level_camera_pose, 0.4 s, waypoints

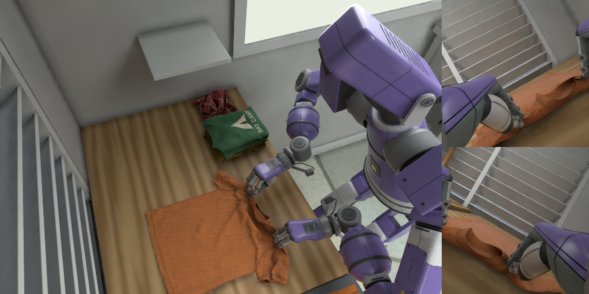R 111 993 590, -48 80 -36, -73 -59 -34, 0, tips 14 43 124, 22 51 126, 3 49 127, -13 47 122. L 175 994 428, -60 80 -3, 78 59 23, 0, tips 16 -40 125, 22 -51 126, 4 -46 125, -13 -47 122. Base. Camera 1823, 0 78 62, 100 0 0
R528748397452580464427441466000t500500500i500500500m500500500r500500500 L544749357440580497578559523000t500500500i500500500m500500500r500500500 B500500500

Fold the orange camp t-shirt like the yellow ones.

R528749398459585467423448464000t505531482i497480489m502491493r500504500 L544749357447585500582552524000t504465480i497521489m501506495r500495500
